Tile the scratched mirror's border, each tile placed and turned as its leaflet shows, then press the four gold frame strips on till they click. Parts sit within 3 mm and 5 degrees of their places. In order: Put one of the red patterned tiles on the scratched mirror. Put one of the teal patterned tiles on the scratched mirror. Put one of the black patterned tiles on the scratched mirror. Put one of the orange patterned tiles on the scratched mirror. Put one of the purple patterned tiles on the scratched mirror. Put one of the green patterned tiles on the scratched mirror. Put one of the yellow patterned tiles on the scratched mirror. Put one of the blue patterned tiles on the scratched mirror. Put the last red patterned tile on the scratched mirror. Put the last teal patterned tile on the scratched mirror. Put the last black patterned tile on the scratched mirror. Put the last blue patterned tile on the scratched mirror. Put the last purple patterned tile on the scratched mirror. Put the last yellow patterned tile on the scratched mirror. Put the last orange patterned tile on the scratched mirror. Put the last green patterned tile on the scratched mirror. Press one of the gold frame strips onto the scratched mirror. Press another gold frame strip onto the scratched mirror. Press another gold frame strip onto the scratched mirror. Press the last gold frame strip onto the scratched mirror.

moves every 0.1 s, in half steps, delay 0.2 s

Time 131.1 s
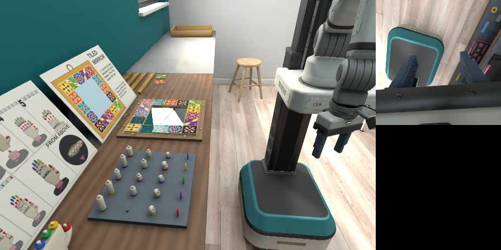C533 R599608377499600500405499467066e610465415

B492493500
B484493485
B476494468
R499498504 B470495449
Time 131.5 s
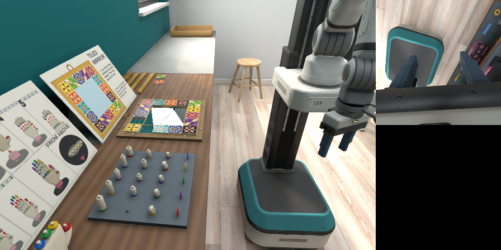C533 R603609379500600500407500464066e614466418

B464497430
R496500502500502500500 B457498414
R499498502 B451499405
B447499396
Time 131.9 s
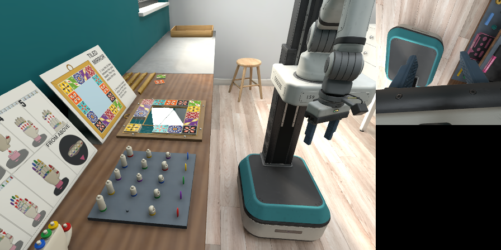C533 R598608393500600500405500468066e612466431

R497500500 B443501385
R499500502 B440503377
B438503375
B437503374
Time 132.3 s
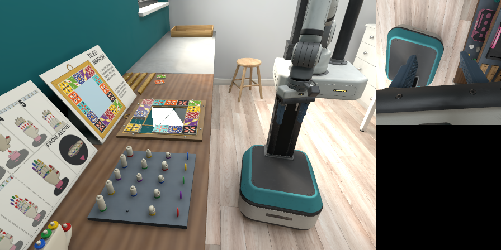C533 R587608421500600500401500484066e606466456

B438503373
B439505371
B441507374
B444506378
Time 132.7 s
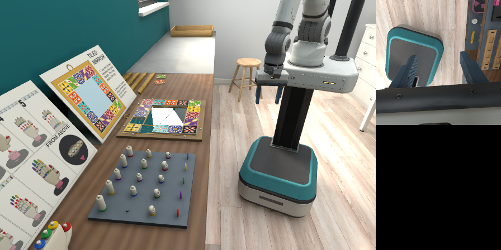C533 R577608458500600500400500506066e604466488

B449506385
B451510396
R507498498500500500500 B454510411
R504498498 B462505428
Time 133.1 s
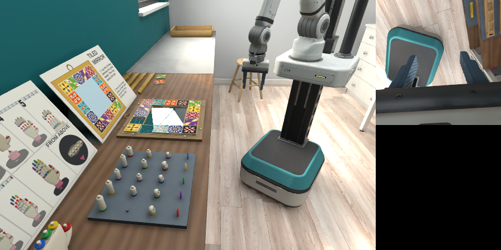C533 R571608496500600500404500529066e605466519

B467507438
B473508454
R505498497 B482506469
B490506481
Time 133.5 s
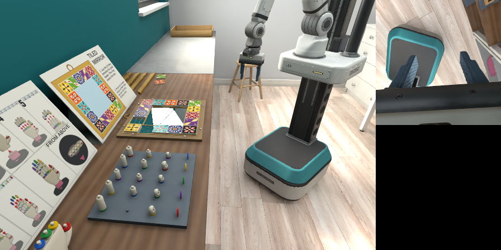C533 R574608527500600500412500547066e610466542

hold
R504498495
R498500499500498500500
hold
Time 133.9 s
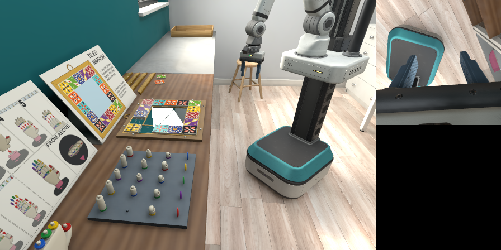C533 R575608533500600500414500551066e612466548

hold
hold
B500500500
B503500496
B509500489
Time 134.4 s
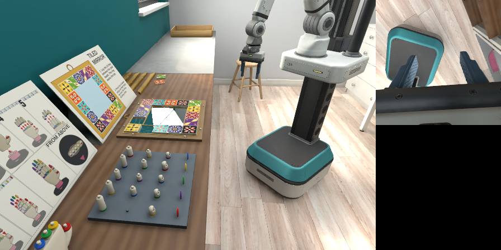C533 R575608533500600500413500550066e612466548

B516500477
B522499463
R499500502 B529498447
B535497433
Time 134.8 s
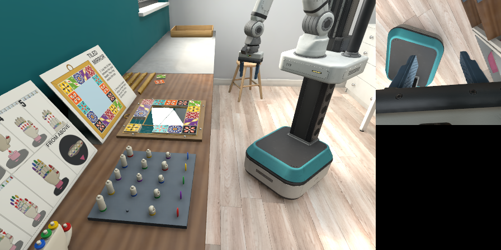C533 R573608532500600500413500550066e609466547

B540495421
R497502500 B544494412
B549491406
B554490404
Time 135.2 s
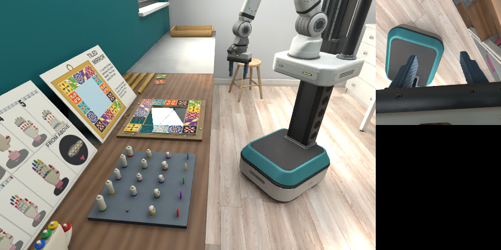C533 R557608534500600500419500558066e596466545

B555490404
R503498500 B555488405
R503498502 B557484412
B555484422
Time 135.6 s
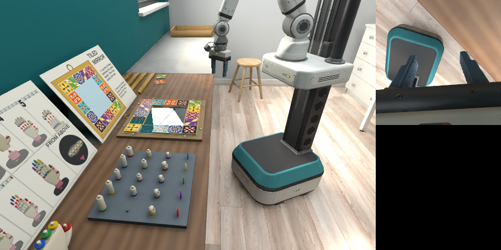C533 R537608545500600500430500572066e574466550

B548487432
B544483445
R499500502 B539479456
B533479455
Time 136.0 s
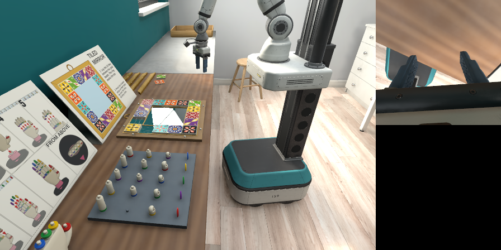C533 R512608567500600500453500588066e551466560

B528477462
B523475474
R499502502 B516474480
B510474490
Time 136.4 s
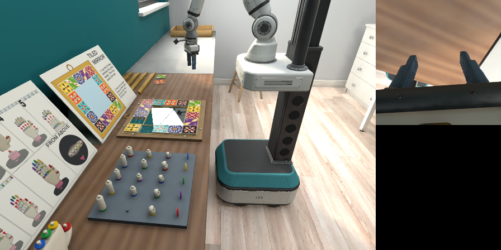C533 R499608580500600500465500594066e537466568

R501498498 B504472503
hold
hold
hold
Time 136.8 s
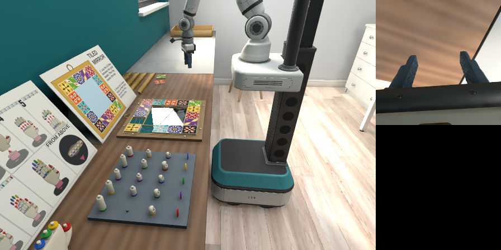C533 R495608585500600500471500596066e532466571

hold
hold
R481500492 B500500500
R458500485
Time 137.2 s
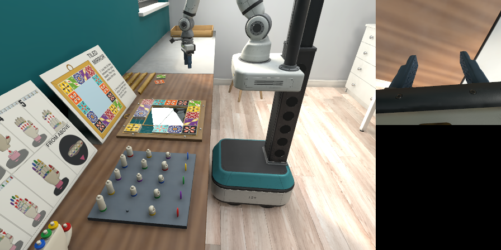C533 R494608584500600500470500595066e532466570

R427500476
R408500469
R394500463
R392502463500502500500
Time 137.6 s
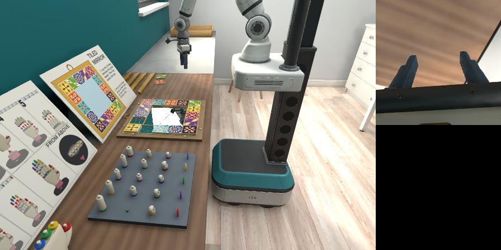C533 R486608582500600500470500595066e528468568

R392508463
R397518466
R417536470
R440552479
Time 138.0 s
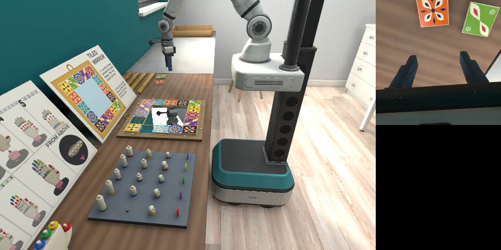C533 R464609574501600500471500596066e517475564

R467548490
R487534497
R498514499
hold
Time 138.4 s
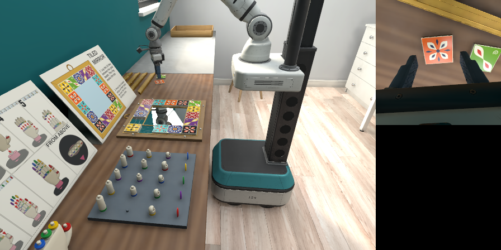C533 R450618569501600500471500596066e507486562

hold
R502500501
hold
hold
R507516501
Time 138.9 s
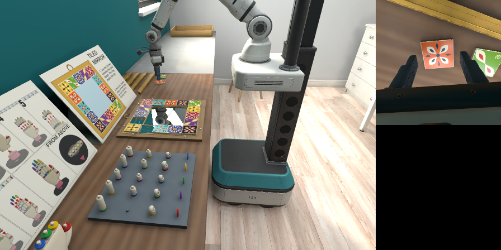C533 R450620569500600500471500596066e506487562

R512530501
R509534502
R502524501
R500516500
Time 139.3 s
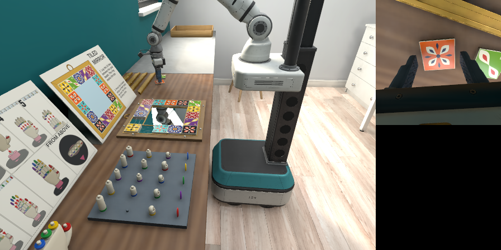C533 R452624569500600500471500596066e504489562

R500508500502500501482
R500504500
hold
hold
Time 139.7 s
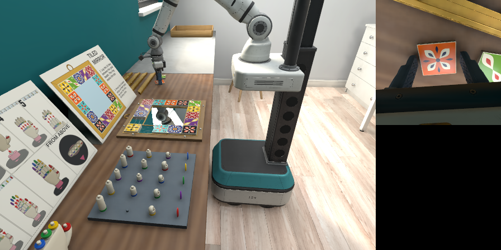C533 R452627569500600501471500596066e503491562

R500500500
hold
R500500500500500500492
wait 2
R501480498499502502500
R501460493
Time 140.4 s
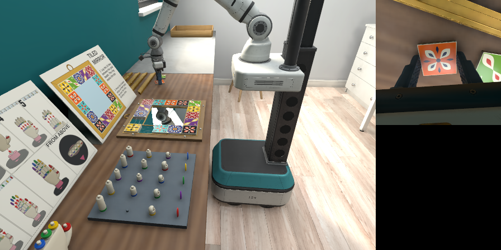C533 R452627569500600501471499596055e503491562

R501446466500504500500
R502450433500508497500
R501466407501508498500
R502484397500508500500
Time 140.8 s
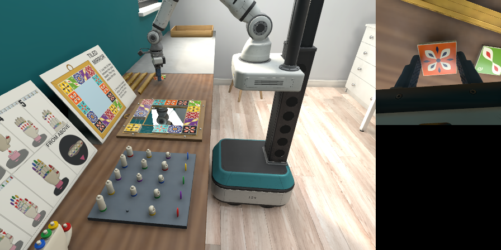C533 R452619565499600500473500596055e506486560

R503496393500510500500
R502500390498510499500
R502500390497508500500
R503500393499508502500
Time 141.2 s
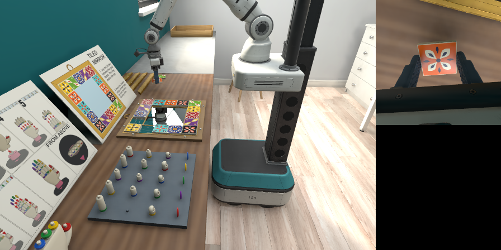C533 R452616543500600501480499598055e508483548

R503500393500510500500
R502500390500510500500
R502500390500508500500
R503500393499508502500
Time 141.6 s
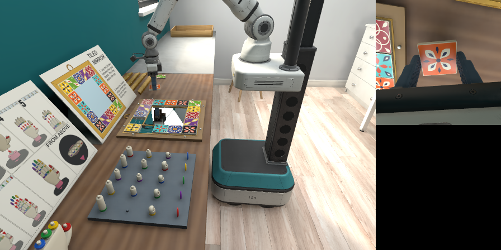C533 R453616520500600501486499599055e509484535

R503498393497508500500
R503500393498508499500
R501500392500510500500
R502500390500510500500
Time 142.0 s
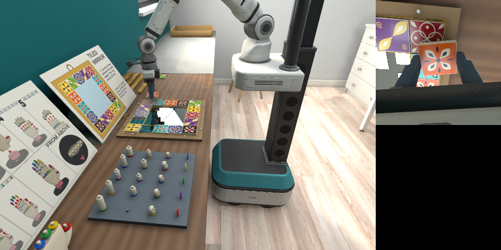C533 R453616500500600500492500600055e510487522

R504500391500508500500
R501500392499508502500
R501500392499508502500
R502498390498510499500
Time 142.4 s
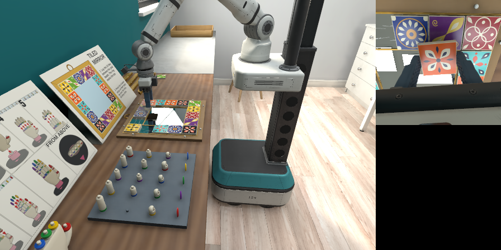C533 R454616475500600501499499600055e511493510

R502498390498510499500
R501502394499508502500
R501512407499508502500
R504520424500506500500
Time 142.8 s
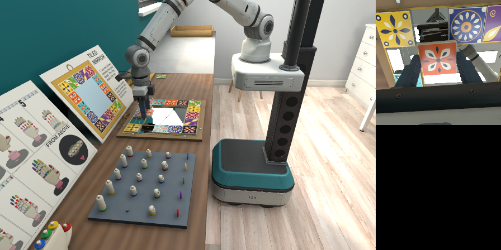C533 R454616454500600501505499600055e513501498

R501522453500504500500
R500520480
hold
hold
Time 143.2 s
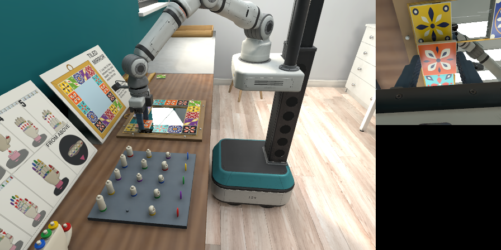C533 R454620438500600501510499600055e513511490

R500498500
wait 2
R507500498
R514500495
R512500497
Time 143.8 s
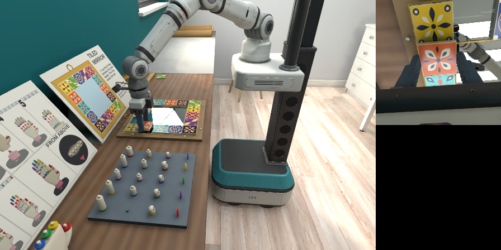C533 R454621438500600501510499600055e513512489

R506504499500498500500
R500510500
R500514500
R500512500
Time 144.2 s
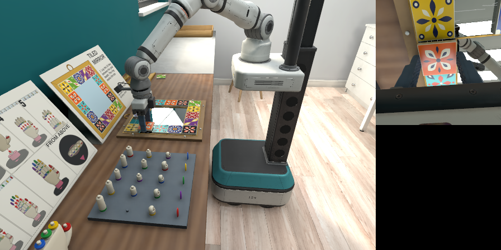C533 R456621437500600501509499600055e514511489

R499508502
hold
hold
hold
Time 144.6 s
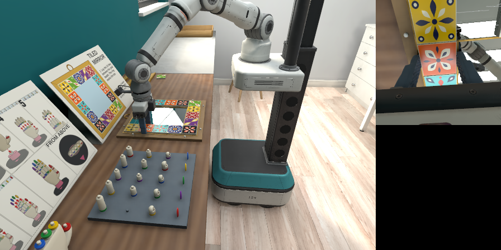C533 R456624437500600501509499600055e513513489

R502500501500500500511
hold
hold
hold
hold
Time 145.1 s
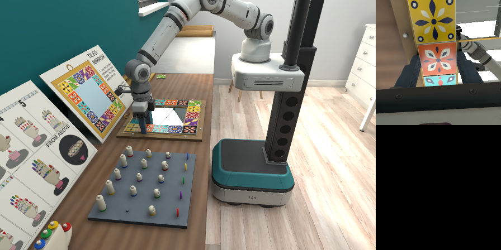C533 R456624437500600500509500600060e513513489

hold
R499480502500504500500
R499460512500508500500
R499456547500516500500
R500470584500524500500
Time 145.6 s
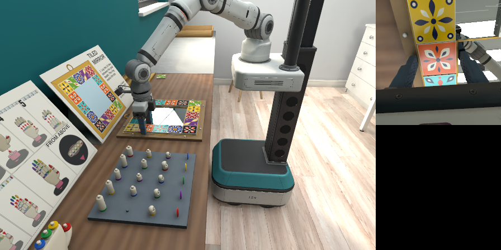C533 R456623438500600500510500600066e514512489

R497484607500528500500
R498494613500528500500
R497498614500530500500
R497498614500530500500
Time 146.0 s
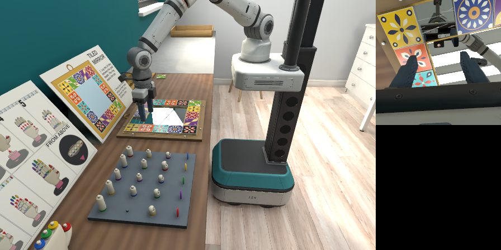C533 R456616452500600500525500597066e514501497

R498498616501530498500
R498500616503530500500
R497500614502530501500
R497500614500530500500
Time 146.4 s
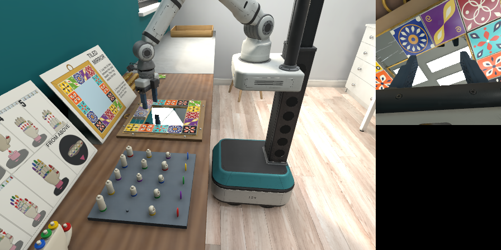C533 R455616476500600500545500589066e512492510

R497500614500530500500
R497498614501530498500
R498498613501530498500
R497500614500530500500
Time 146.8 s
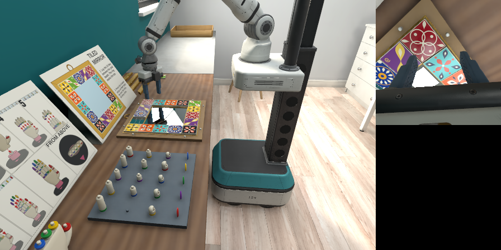C533 R454616500500600500563500577066e510487523

R497500614502530501500
R497500614502528501500
R497500614500528500500
R497498614500530500500
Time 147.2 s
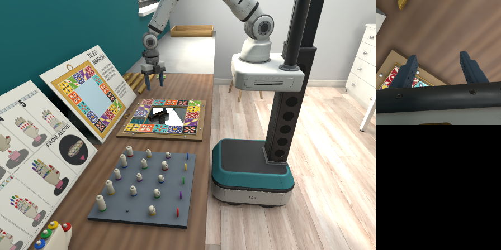C533 R454616525500600500579500562066e509484536

R497498614501530498500
R498500613503530500500
R497500614502530501500
R497500614500530500500
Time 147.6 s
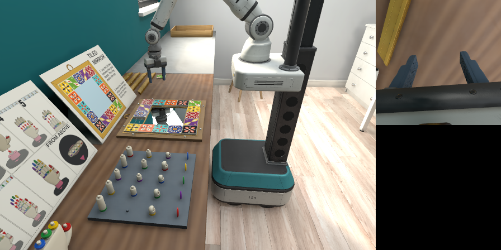C533 R453616549500600499590500543066e508483550

R497498614500530500500
R497500612503530500500
R498506603503526500500
R498512587500522500500
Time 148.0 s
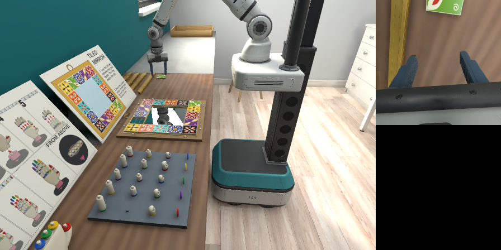C533 R452616570500600499597500525066e509484564

R498516557500516500500
R499518530502510501500
hold
R499504502500502500500
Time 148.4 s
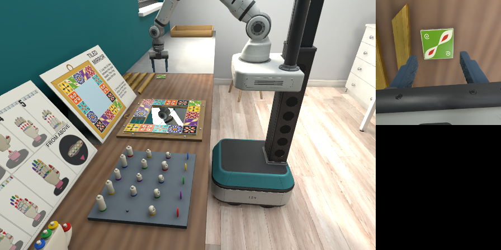C533 R452618590500600499600500507066e508487574

R500500500
hold
R500502500
R499514502
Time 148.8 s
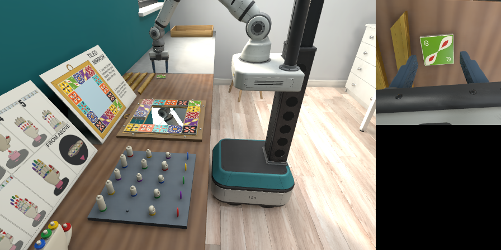C533 R452620592500600500600500504066e507489575

R500528503
R500532503
R500526500
R500516500
